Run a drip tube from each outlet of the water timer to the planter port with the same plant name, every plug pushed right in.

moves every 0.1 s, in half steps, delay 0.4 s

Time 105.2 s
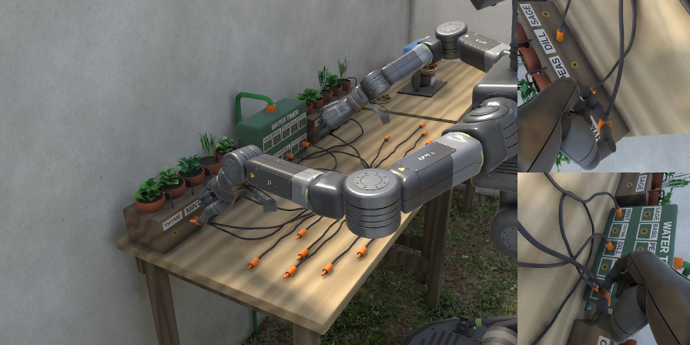C526 R543660641466576556420508440003t517534606i519558608m507545563r490543556l478542552e644595663 L456659513426566487482461410003t518467606i519442608m507455563r490457556l478458551e543612448

R439510428500478498500t500504498i500495498 L488510501490520499500
R444524448498482500500t500505497i500494497 L480524505490522497500
R452540475498488500500t501506497i501493497 L473538510492518499500
R460548499t501508496i502492496 L473546514496510500500
R469548510500498500500 L477546516
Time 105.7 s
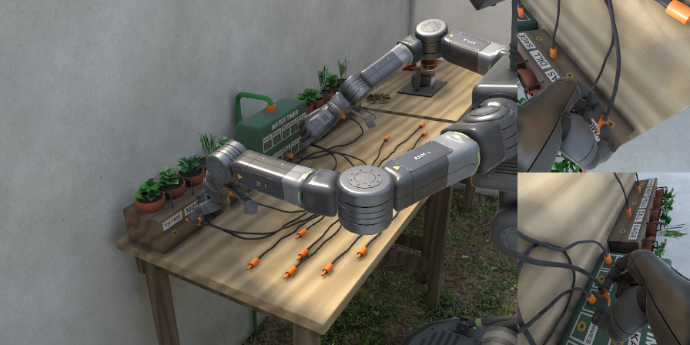C526 R526659618455576546437509423003t518534606i519558608m507545563r490543556l478542551e625591652 L453657511425566498462454420003t518467606i519442608m507455563r490457556l478458551e541612451

R479540513t501509496i501491495e479524480 L481540515498502500500
R489522509t501506497i501493496 L489522509
R498508504t501504498i501495497 L498506504
R502498502500500502500i501495497m500500501
R504498500l501500501
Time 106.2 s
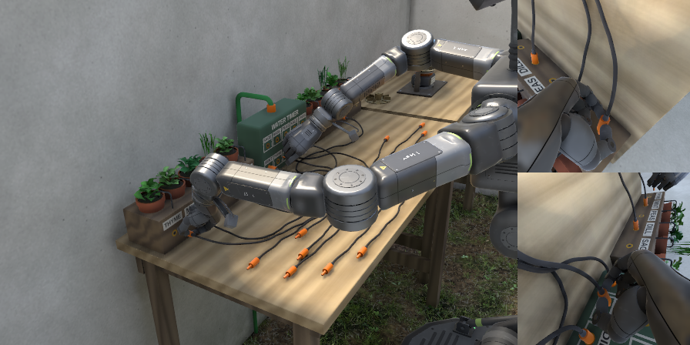C526 R513669612452577541444509418002t517534606i519558609m507545562r490543556l478542551e614597643 L447667514426567504451451428003t518467606i519442608m507455563r490457556l478458551e536616461

hold
hold
hold
hold
hold
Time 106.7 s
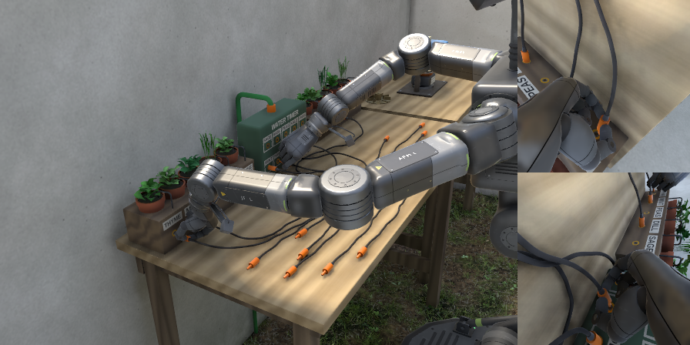C526 R512672613451577541444509417003t518534606i518558608m507545563r490543556l478542551e613599641 L445671515426567503451450429003t518467606i519442608m507455563r490457556l478458551e535618465

R502496502498500496500 L502496504498504498500
R500494504495498492500 L500494506498508496500
R498494504493498489500 L497494508498510496500
R498496504495498492500e498526500 L496494506498506498500
R498498504 L495494508
R496496506498500500500 L496496506
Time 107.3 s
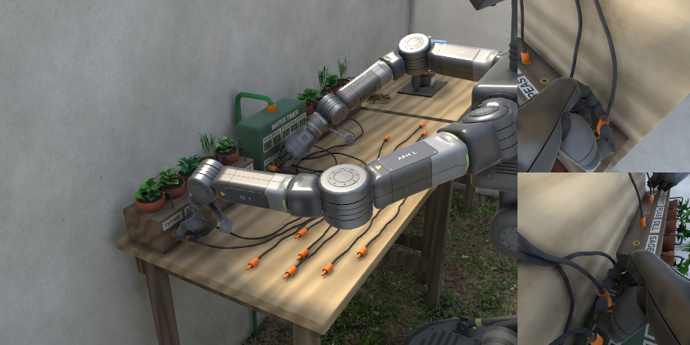C526 R511672614453579540445509417003t518534606i518558608m507545563r490543556l478542551e612598641 L445671516427568505449450430003t518467606i519442608m507455563r490457556l478458551e535618466

R496496506 L498496506
R496496506 L498496506
hold
Rt499505498 Lt499497499i501505497
Rt499506497i501494497 Lt499496498i501506496
